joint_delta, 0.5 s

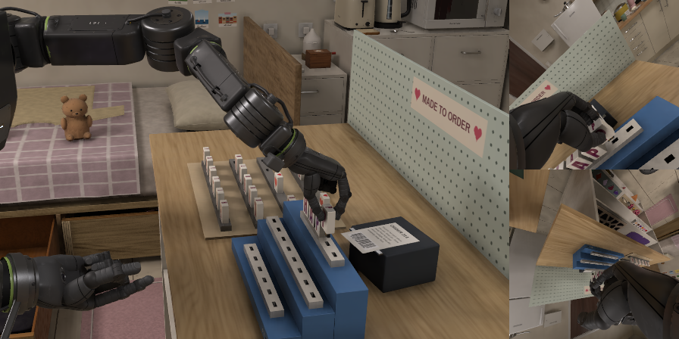R joints 31 102 -64 131 -112 -18 49, 453 -297 225, 94 22 25, 2 70 -71, 29, tips 12 11 104, 12 68 105, 5 37 62, -9 34 56, -18 33 50. L joints 94 9 -108 69 53 -68 91, 675 23 162, 14 1 -99, -95 -29 -14, 10, tips 13 -26 104, 20 -49 105, 5 -48 105, -9 -36 47, -18 -35 43. Torso joints 767. Base. Camera 650 -930 627, -9 92 -38, 99 10 1

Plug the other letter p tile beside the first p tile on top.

R500500500500500500500501t500500500i500500500m500500499r500500500l500500500 L495493479493500517515490t501488496i499506498m499507497r500501500l500500500 B500500500
